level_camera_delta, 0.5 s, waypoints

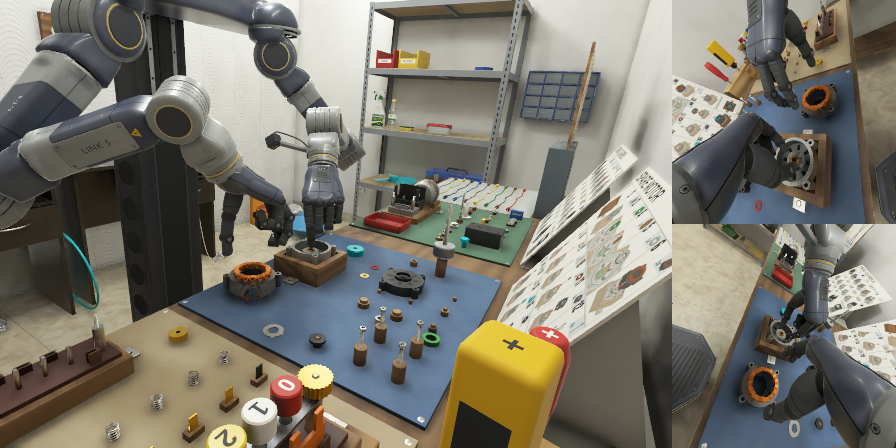R -120 236 591, 0 100 0, 76 0 65, 83, tips 15 1 125, 23 100 126, 6 97 125, -10 40 64, -21 39 59. L -30 261 695, 0 100 -1, -4 1 100, 9, tips 15 -30 125, 15 -64 125, 6 -44 74, -10 -40 66, -22 -40 59. Base. Camera 332, 2 32 95, 100 -6 0

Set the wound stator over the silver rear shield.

R494529506500487500507t500494500i500499500m500502500r500500502l500500502 L549440545500500500499t501499500i500500500m500500500r500500500l500500500 B500500500
